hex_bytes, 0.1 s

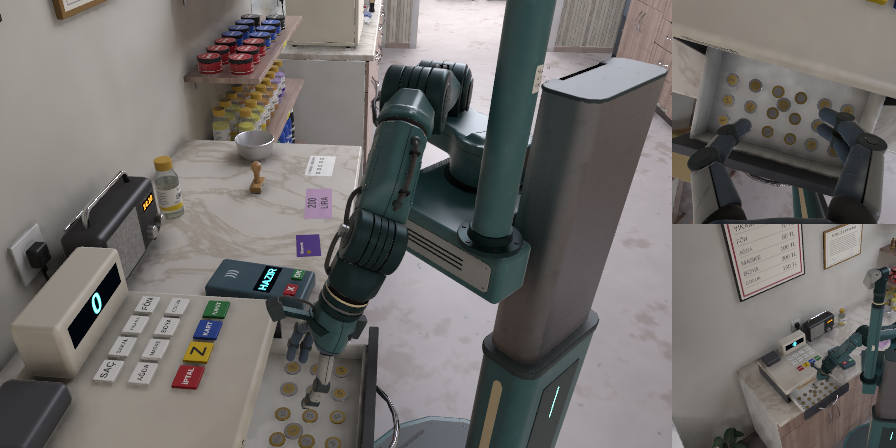R -47 575 514, -40 91 -9, -22 1 98, 67, tips 0 -41 120, 10 41 120, -10 40 121. Camera 707, 0 54 84, 100 0 0

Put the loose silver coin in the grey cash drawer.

8127FB7618008008005EC800800800800800800800800800
